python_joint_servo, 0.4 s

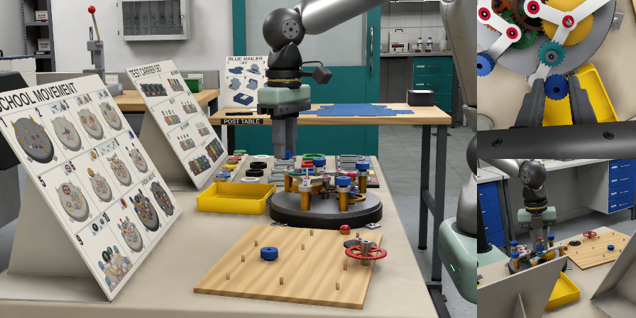R joints -17 12 6 101 -1 68 -126, 468 172 115, 0 0 -100, 52 85 0, 24. Torso joints 385. Base. Camera 410 1383 337, 12 -97 -19, -99 -12 -2
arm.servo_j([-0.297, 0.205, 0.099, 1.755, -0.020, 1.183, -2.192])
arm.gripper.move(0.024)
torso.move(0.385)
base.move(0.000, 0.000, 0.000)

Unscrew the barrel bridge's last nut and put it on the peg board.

arm.servo_j([-0.486, 0.356, 0.066, 1.555, -0.024, 1.233, -1.346])
arm.gripper.move(0.000)
